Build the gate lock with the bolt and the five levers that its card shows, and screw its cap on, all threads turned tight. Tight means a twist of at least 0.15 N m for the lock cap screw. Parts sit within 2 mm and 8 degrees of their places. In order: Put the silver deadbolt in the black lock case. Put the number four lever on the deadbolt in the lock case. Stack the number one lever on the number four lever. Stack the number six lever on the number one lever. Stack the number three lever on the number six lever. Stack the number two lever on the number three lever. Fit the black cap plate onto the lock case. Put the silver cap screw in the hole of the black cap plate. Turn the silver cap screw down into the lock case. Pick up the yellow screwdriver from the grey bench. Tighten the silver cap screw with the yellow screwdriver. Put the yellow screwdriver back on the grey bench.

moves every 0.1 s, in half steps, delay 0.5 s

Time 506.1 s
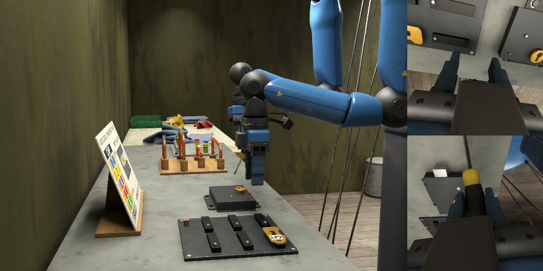C508 R536559558506599486591501542033e609519585 L533567491500600500488499599048e611519475

R495538528515432531500
R496540526511432532500
R495542521506434532500
R497544514503440530500
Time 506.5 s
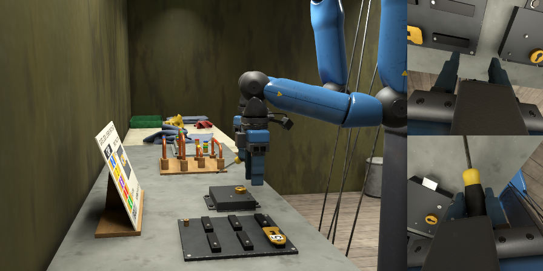C508 R536569567487599508554500584033e617517589 L533567491500600500488499599048e611519475

R498544508500450525500
R499536506498466518500
R497528503497480514500
R498522501498490508500
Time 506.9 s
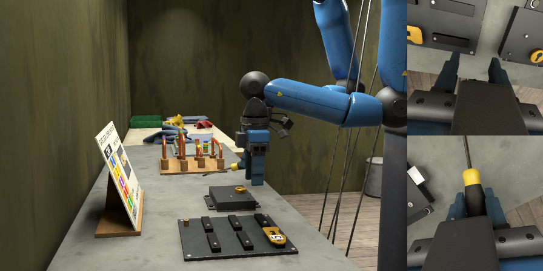C508 R535577572464593504511500599033e632512592 L533567491500600500488499599048e611519475

R500518502499496504500
R500510502499498504500
R500502500
hold
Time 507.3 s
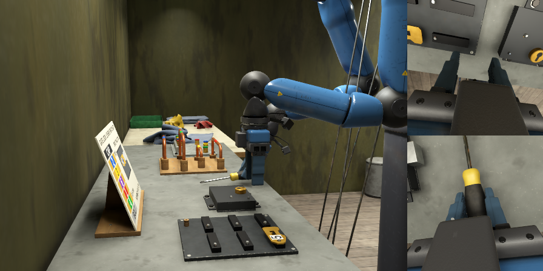C508 R534586574451587490481500598033e639509586 L533567491500600500488499599048e611519475

hold
hold
hold
R500500500500500500516
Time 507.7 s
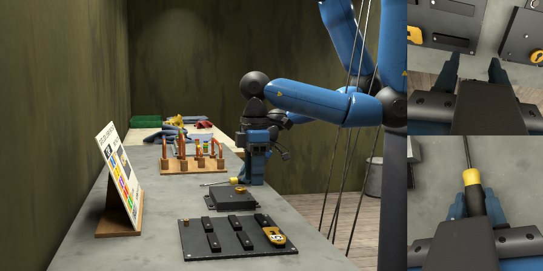C508 R534588574449586489480500598033e639509584 L533567491500600500488499599048e611519475

hold
hold
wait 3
R500492500
R500480500
